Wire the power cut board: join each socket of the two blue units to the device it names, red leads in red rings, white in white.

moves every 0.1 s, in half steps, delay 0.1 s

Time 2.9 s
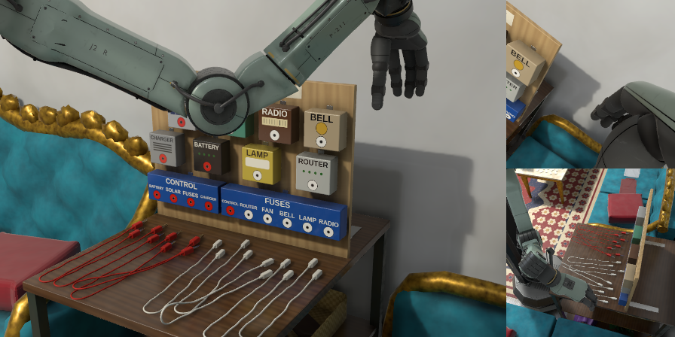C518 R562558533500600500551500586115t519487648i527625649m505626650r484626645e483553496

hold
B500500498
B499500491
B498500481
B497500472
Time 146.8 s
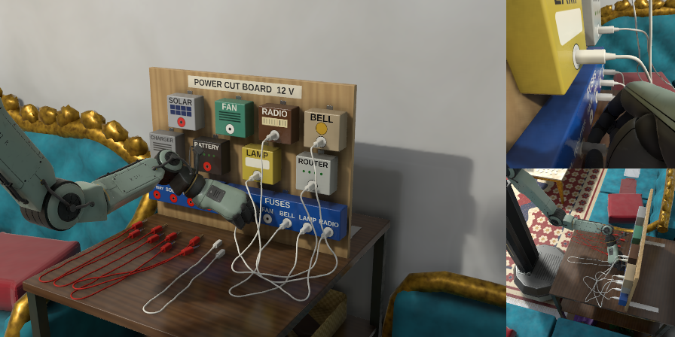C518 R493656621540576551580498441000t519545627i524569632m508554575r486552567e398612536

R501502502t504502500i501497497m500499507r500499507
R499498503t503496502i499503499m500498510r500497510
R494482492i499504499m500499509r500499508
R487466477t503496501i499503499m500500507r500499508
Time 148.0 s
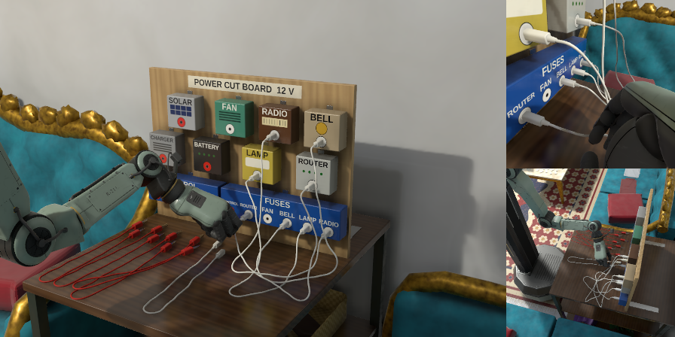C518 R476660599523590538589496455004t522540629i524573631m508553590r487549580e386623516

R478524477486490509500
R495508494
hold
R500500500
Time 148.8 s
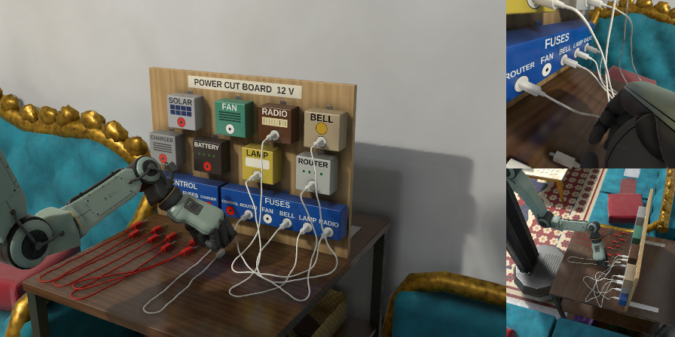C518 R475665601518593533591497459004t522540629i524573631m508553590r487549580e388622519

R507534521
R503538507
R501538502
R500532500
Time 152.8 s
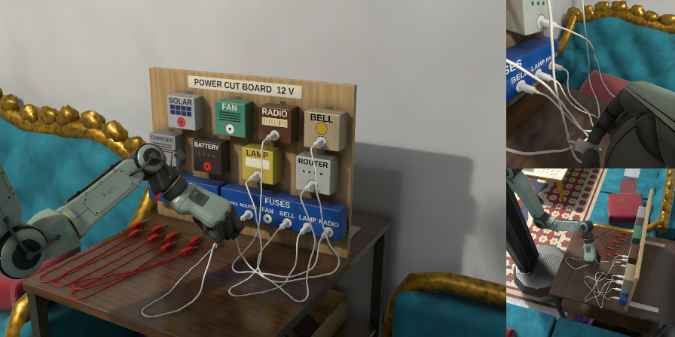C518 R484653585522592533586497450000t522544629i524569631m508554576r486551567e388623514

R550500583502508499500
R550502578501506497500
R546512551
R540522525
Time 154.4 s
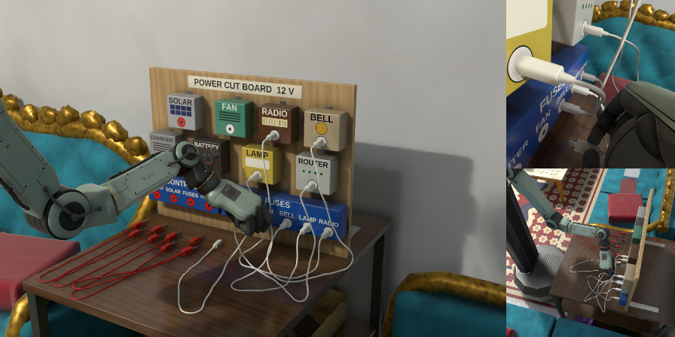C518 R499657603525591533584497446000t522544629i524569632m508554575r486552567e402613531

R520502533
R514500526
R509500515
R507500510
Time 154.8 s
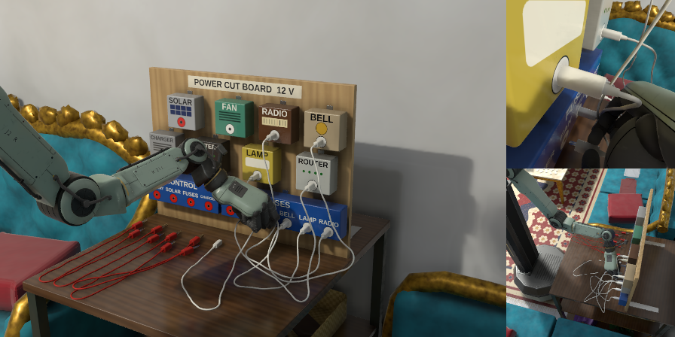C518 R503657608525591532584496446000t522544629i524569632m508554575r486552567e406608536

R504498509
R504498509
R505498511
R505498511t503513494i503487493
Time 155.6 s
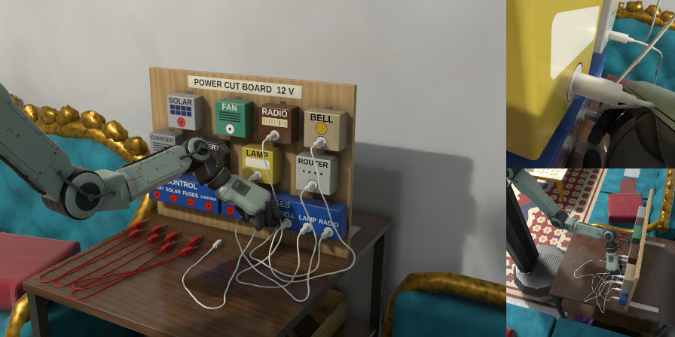C518 R504657610525591533584497446000t520544628i524569632m508554575r486552567e407607538

Rt505522488i505478486
R501498506506500499500t505524486i505477484
R499498507522500496500i505476484
R499498507535502495500t505524485
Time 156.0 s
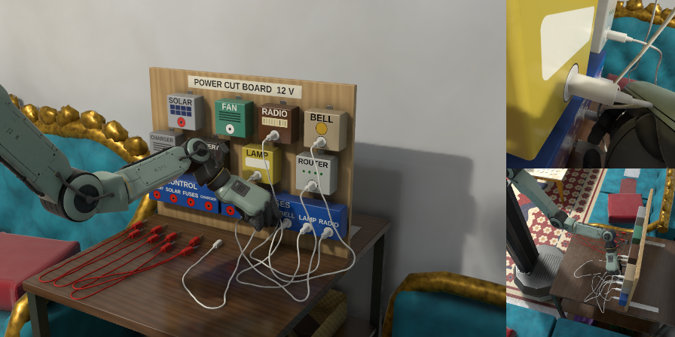C518 R504657611526588540584500445000t520545629i524569632m508554575r486552567e406609535

R499496507539502493500i505475483
R500494509530500493500
hold
R502494514504500498500
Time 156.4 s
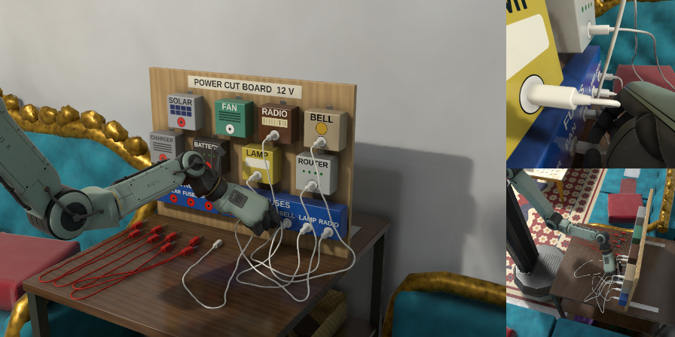C518 R504657611530577556583508445000t520545628i525570632m508554575r486552567e402614529

R506494522502504499500
R511496528502506499500
R513498533502506499500
R515498533
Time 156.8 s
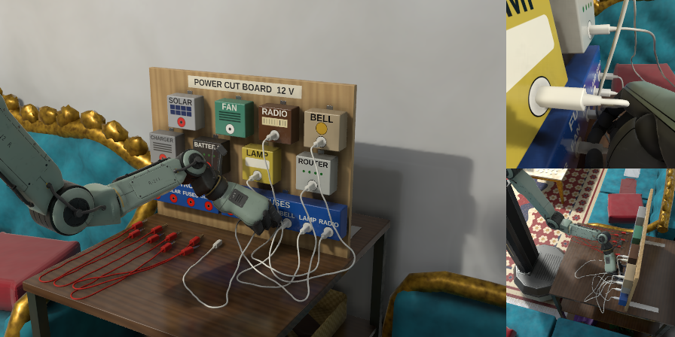C518 R505656613532577555580508441000t518546627i524570632m508554575r486552567e404611532

R514498529
R511498524500500500500
hold
hold
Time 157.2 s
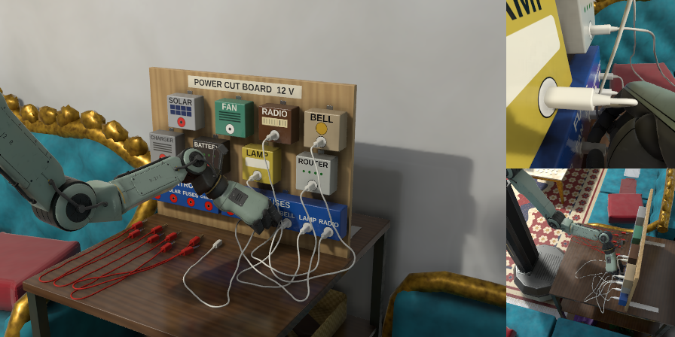C518 R505656614533577554579508440000t517546627i524570632m508554575r486552567e405611534

R510498522t508523488
R506500513500498500500t508520490i505477485m500499502r500499502
R500500504t506510496i502488492m500499506r500498505
R500500504t505498501i500499497m500498512r500496509
R499498503499500503500t504495502i500503499m500500509r500498507
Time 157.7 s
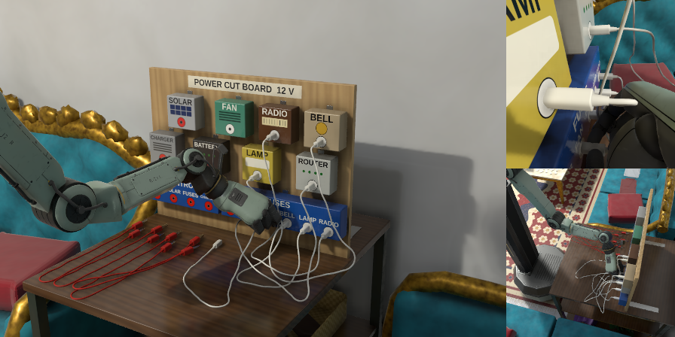C518 R505656614533577554580508440000t518545627i524570632m508553579r486551570e404611533

R491480491t504494502i500503499r500499508
R482460471t502495501m500500503r500500507
R468458444t501498500m500500502r500500504
R456468425497498499500t500501500m500500502
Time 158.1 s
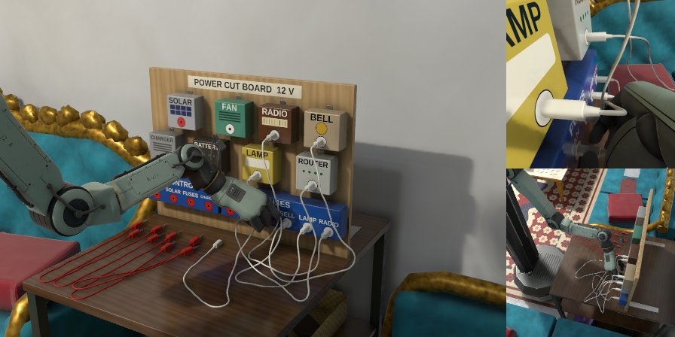C518 R502651610532578554580509440004t523539629i524573630m508553588r487548581e400615527

R452484416494494501500t499501500i500499500m500500502r500500499
R450494415490492502500
R448500416490492502500
R445504420489494501500
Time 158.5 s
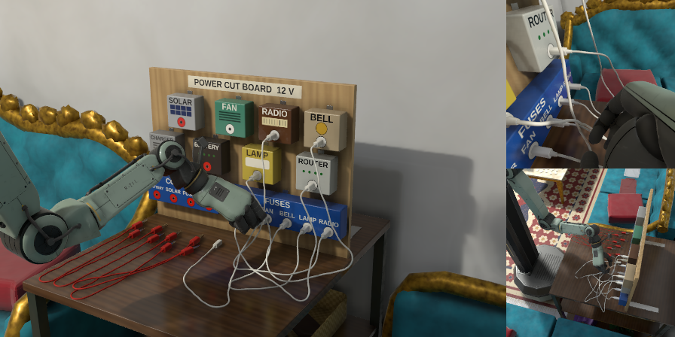C518 R491647591529581551582506443003t522540629i524573630m508553590r486549580e389623513

R432510439487492501500
R419516463486490502500
R415524498486490504500
R417530530488492503500
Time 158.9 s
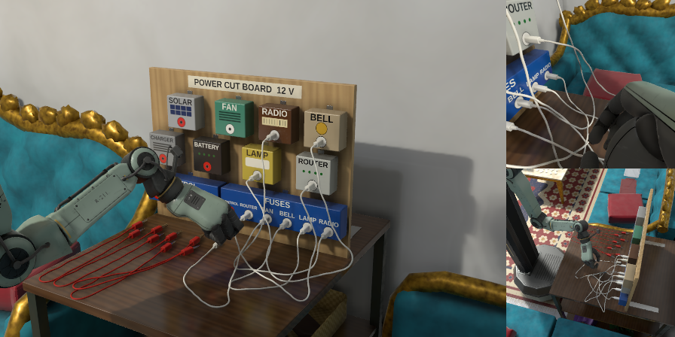C518 R475650580526585546585502448003t522540629i524573630m508553590r487549580e378626503

R429530555487492501500
R449528570486490502500
R485518582486490504500
R519510588489492505500
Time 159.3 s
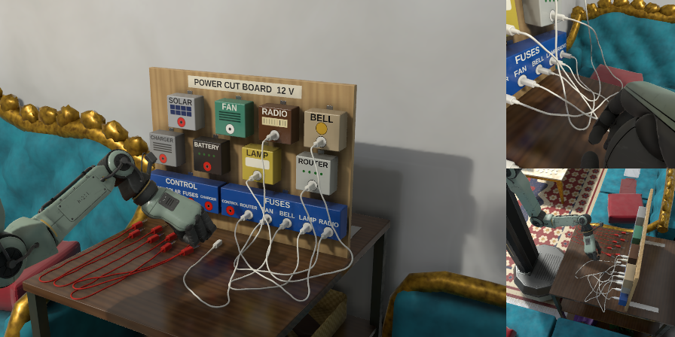C518 R462656592522590538589498454003t522540629i524573630m508553590r487549580e380625510

R541504589491492504500
R546500580490492502500
R528498546
R510496513
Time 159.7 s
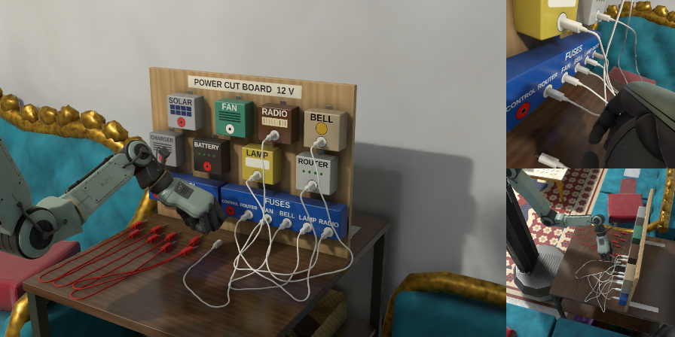C518 R470657610518593532591497459003t522540629i524573630m508553590r487549580e389619527

R502498499
hold
R502502504
R510514522
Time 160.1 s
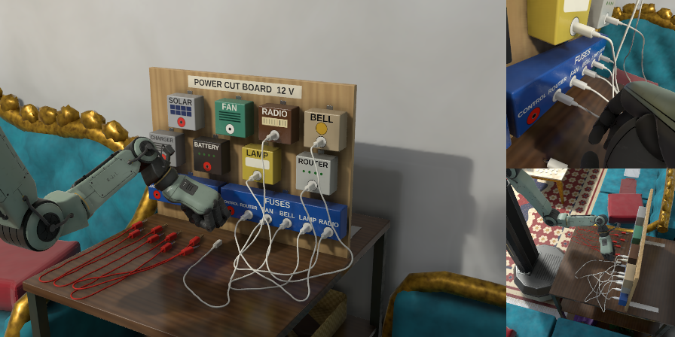C518 R470657611518593533591497459003t522540629i524573630m508553590r487549580e389619527

R517526541499498498500
R514534535
R509538520502500499500
R503540507
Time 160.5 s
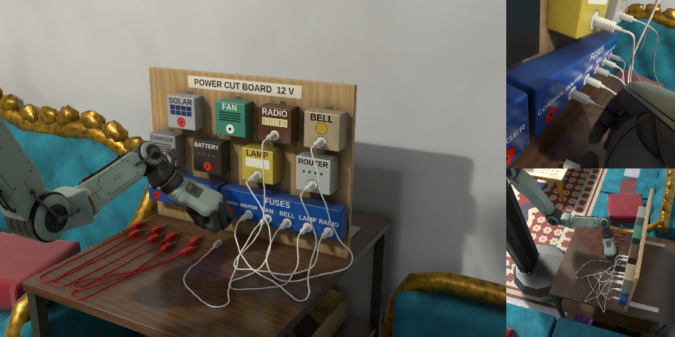C518 R473663618518593532591496459003t522540629i524573630m508553590r487549580e392615533

R501540502
R500540500
R501538502
R500532500
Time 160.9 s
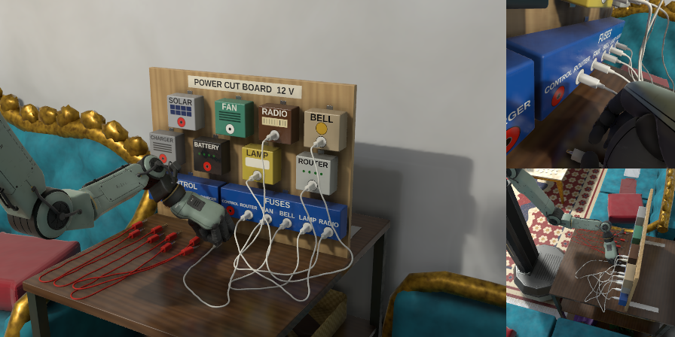C518 R473672618518593533591496459003t522540629i524573630m508553590r487549580e392615533

R500520500
R499510498
hold
hold
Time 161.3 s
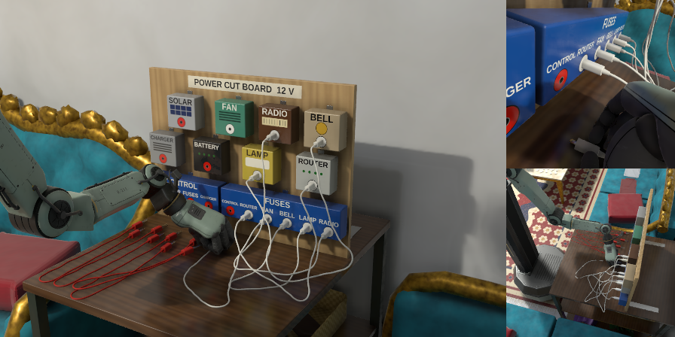C518 R473676619518593533591496459003t522540629i524573630m508553590r487549580e392615534

hold
hold
hold
Rt500501500i500498500
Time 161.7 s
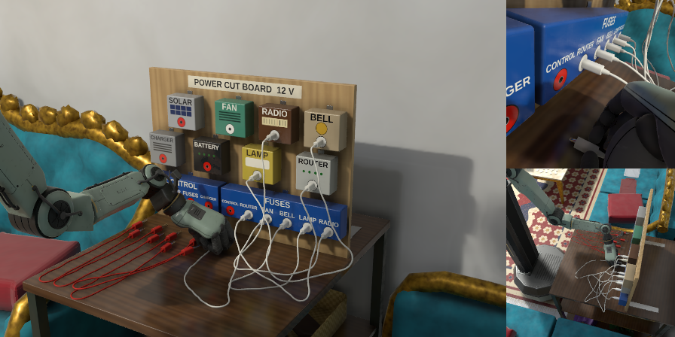C518 R473676618518593533591497459003t522540629i524573630m508553590r487549580e392615534

Rt500504500i500495500
hold
Rt500499500i500499500
Rt501507496i502493496m500500498r500500498
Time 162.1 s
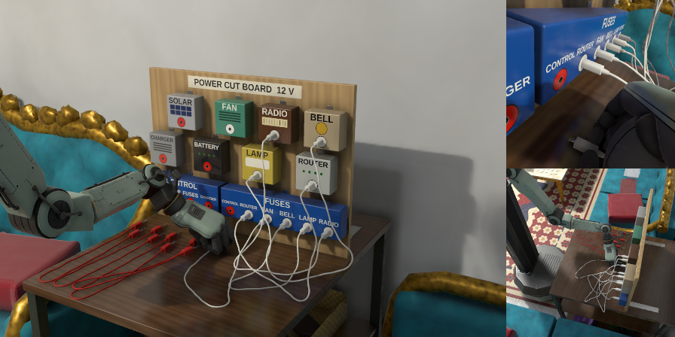C518 R473676618518593533591497459000t522542629i524570631m508553590r487549580e392615533

Rt502515492i503486491m500499496r500500496
Rt503520489i504482488
Rt502515493i503486492m500500496r500500496
Rt501512495i502488494m500500496r500500497
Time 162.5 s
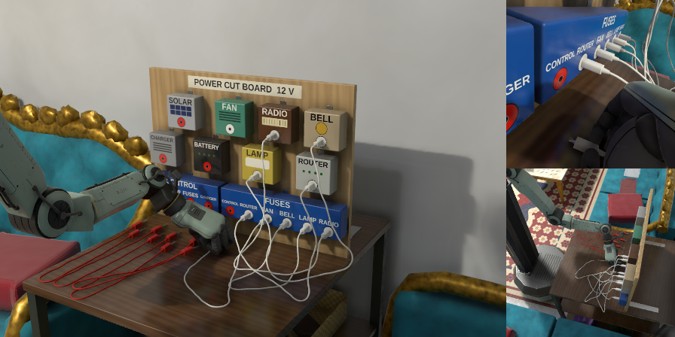C518 R473676618518593533591497459000t523544628i527569630m508552586r487549576e392615533

Rt501508497i500491496m500500496r500500497
Rt501508496m500500496r500501497
Rt502508496m500500496r500501497
hold
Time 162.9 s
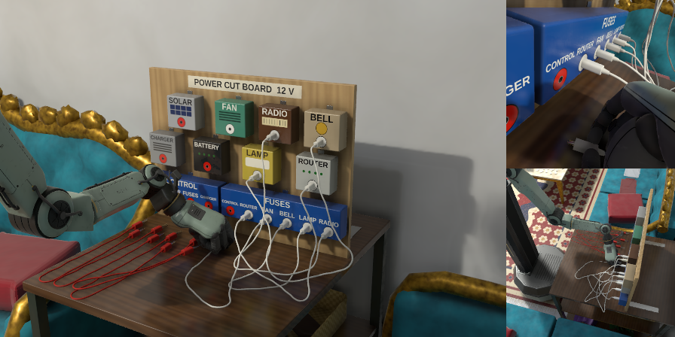C518 R473676618518593533591497459000t522544628i526569631m508552580r486549572e392615533

Rm500500497r500501497
hold
Rm500501498r500501497
hold
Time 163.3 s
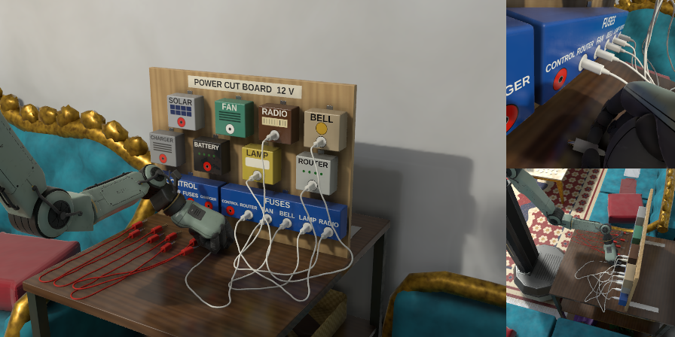C518 R473676618518593533591497459000t522544628i526569631m508553577r486551568e392615533

hold
R499484498t502508496m500501499r500501499
R497462495
R494440487
R492422484499502498500t503509495i501490494
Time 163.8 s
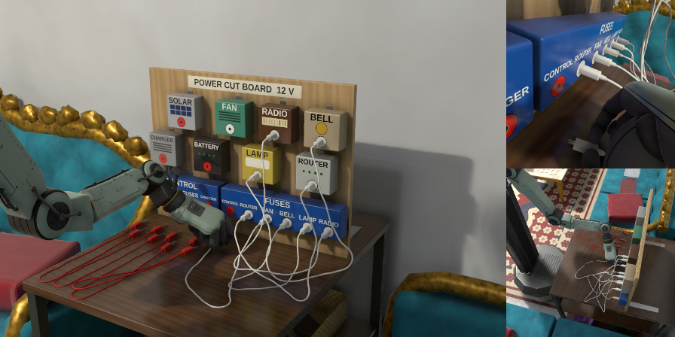C518 R473670618518593533591496459000t522544628i526569631m508554576r486552567e391616531

R496408486497504495500t503512494i501488493
R498400490497506493500t503514493i502486492
R499398494497508493500t503516492i503484491
R499398494497508493500t503518491i502483489
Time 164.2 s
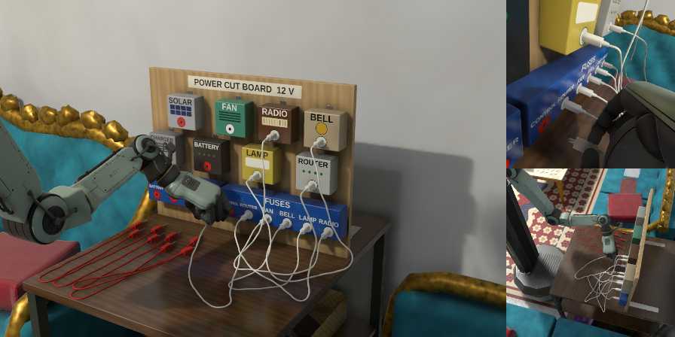C518 R472650614523592531590492456000t523544628i528569631m508554576r486552567e390616532

R499396494496508491500t503520489i502481487
R499394494496508491500
R497396495497508493500
R498396496497508493500
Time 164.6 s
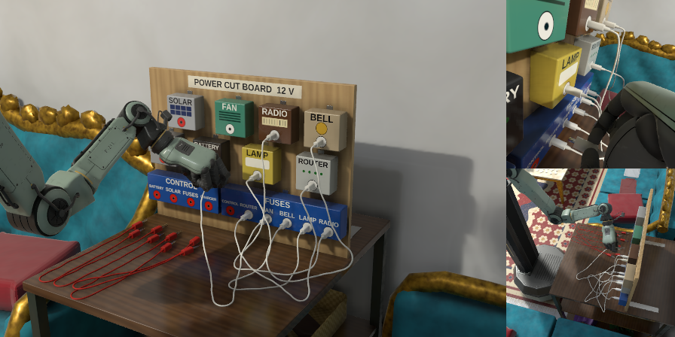C518 R472627613531591528586486451000t523544628i524569631m508554576r486552567e391613538

R499396494496508491500
R501398493496508491500
R501404497496508491500
R504418505497508493500
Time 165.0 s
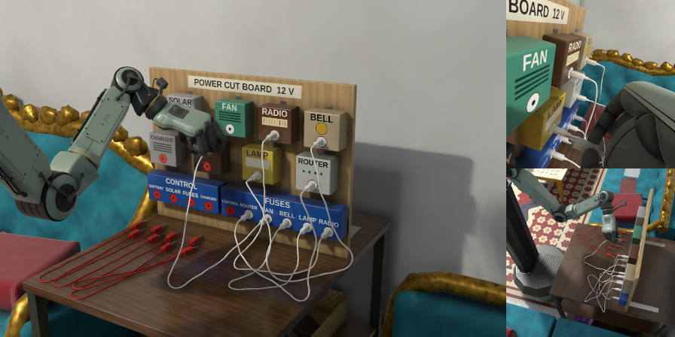C518 R472604611538589523582479447000t523544628i524569631m508554576r486552567e394607546

R511470515
R515520522t503518490i504482489
R510528517499500498500i504482488
Rt503516491i504484489
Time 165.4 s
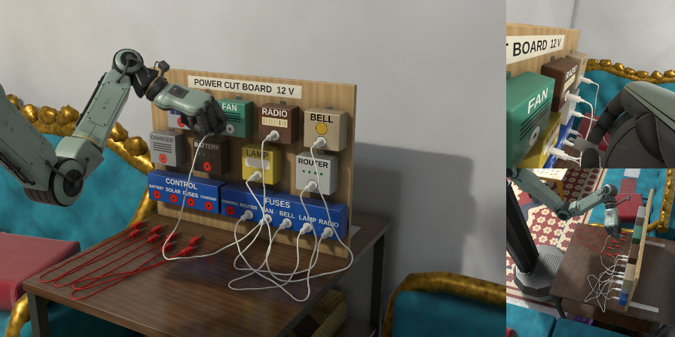C518 R474600614541589521580477445000t523544628i524569631m508554576r486552567e395604549

Rt503516492i504484490
Rt502512494i502488493m500501498r500501499
Rt502508496i502491495
R503500501m500500499
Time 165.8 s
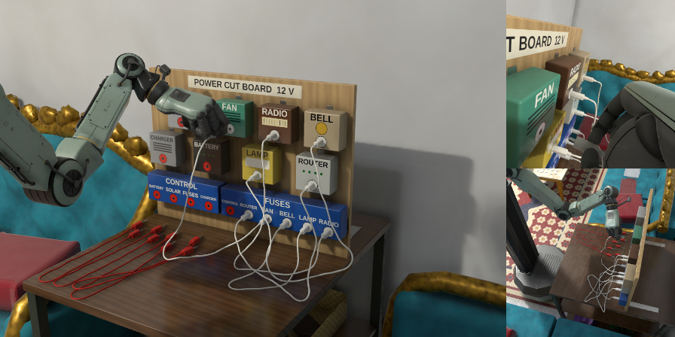C518 R474600614541589521580476445000t523544628i524569630m508554575r486552566e395605549

R510500513498496501500m500500501r500499501
R519500526496492502500
R521502530496492502500
R517500527499494503500t501510496
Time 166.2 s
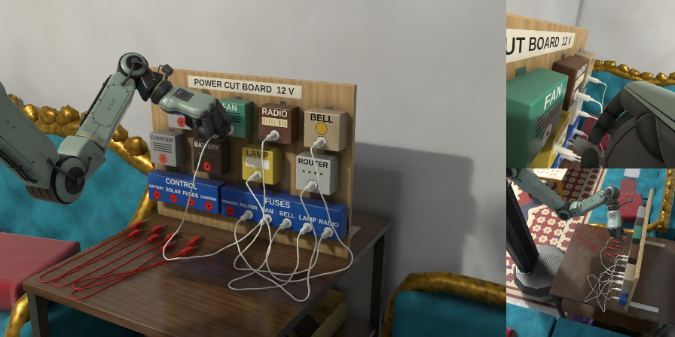C518 R477601618540589521582476448000t523543628i525569630m508555575r486552567e397602552

R511500519499496503500t501509496
R508498512500498500500
R504498509
R503498507
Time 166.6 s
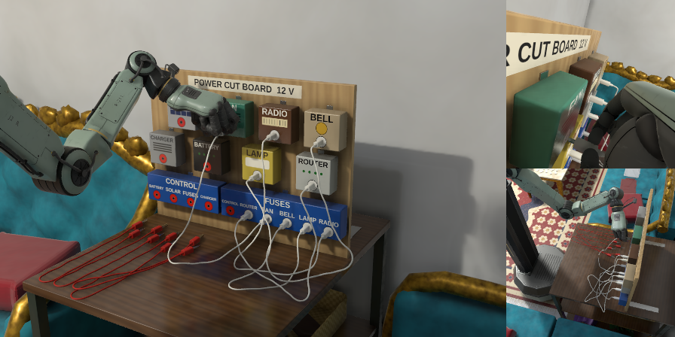C518 R480601622538590521583476450000t523543628i525569630m508555575r486552567e398600554

R504498509
R507498510i502490494
Rt503512495i502488493
Rt504514494i503486492
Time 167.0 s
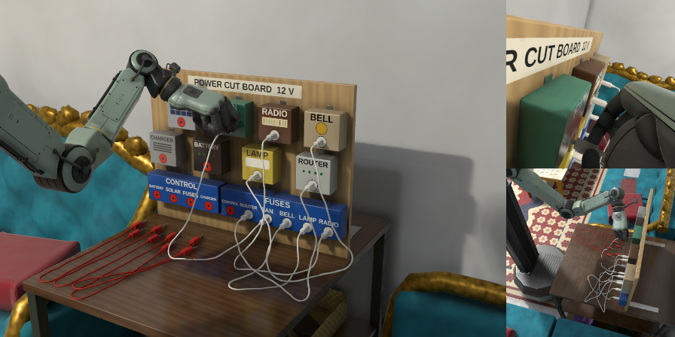C518 R480600623538590521583476450000t522543628i525569631m508555575r486552567e399599554

Rt504516492i503484490
Rt504517491i503482489
Rt504519489i501480486
hold
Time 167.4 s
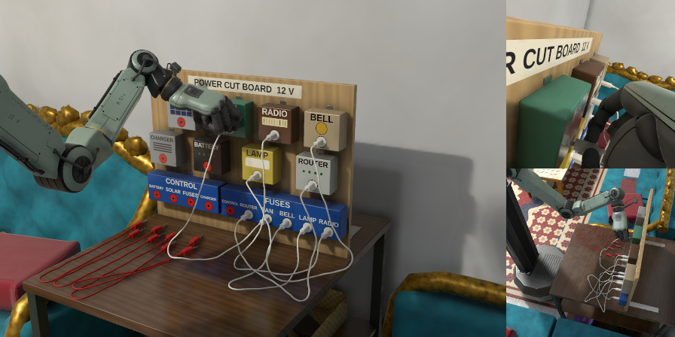C518 R481600623538590522583476450000t522544628i526569631m508555575r486552567e399599555

Rt505519490i504480487
hold
R502502504502500499500t505520489i505479486
R500502504511504495500t505521488i505479485
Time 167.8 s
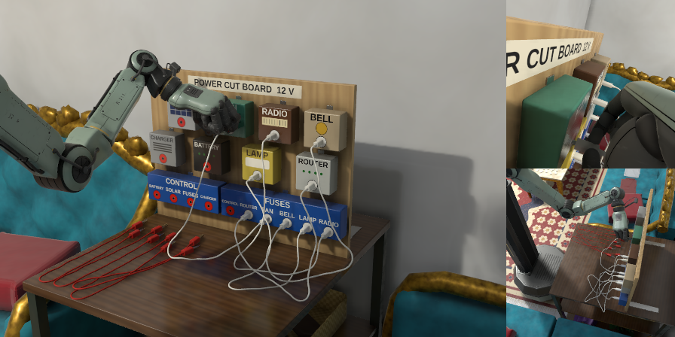C518 R480600624539590522583476450000t522544628i524569631m508555575r486552567e399599554

R500500504520508491500i505478485
R498500505525508486500
R498498505526510486500
R499498507526510486500
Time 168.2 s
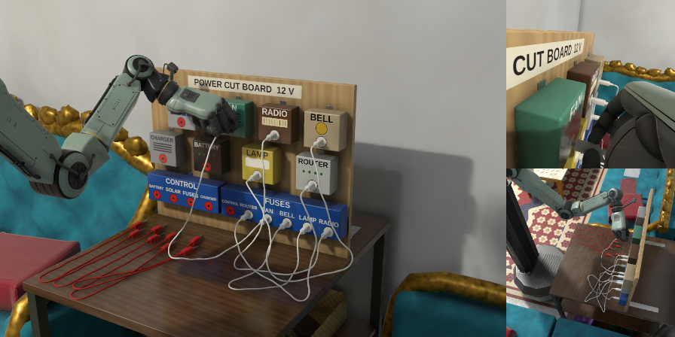C518 R480601624547582532579478442000t522544628i524569631m508555575r486552567e396603551

R499496507525510486500
R503498512515510491500
R509498520507508497500
R514498526502506499500
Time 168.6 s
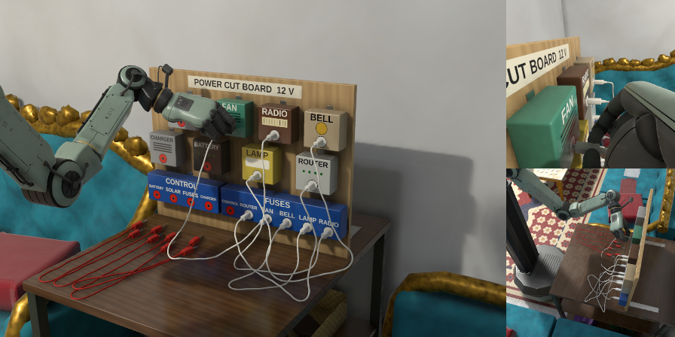C518 R480600626555573540572481434000t521544628i524569631m508555575r486552567e394604550

R514502526500506500500t504523487i505477485
R512502521
hold
hold
